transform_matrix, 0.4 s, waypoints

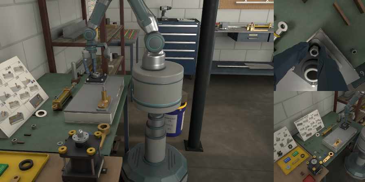R 426 63 933, 0 0 -100, -83 -56 0, 28. Base. Camera -32 1458 1441, 11 -91 -41, -99 -12 0
matrix: 0.559 -0.829 -0.005 0.426 -0.829 -0.559 0.005 0.063 -0.007 0.001 -1.000 0.933; gripper: 0.028
base: 0.000 0.000 0.000

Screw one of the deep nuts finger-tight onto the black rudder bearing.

matrix: 0.803 -0.596 -0.007 0.431 -0.596 -0.803 0.004 0.061 -0.008 0.001 -1.000 0.932; gripper: 0.000
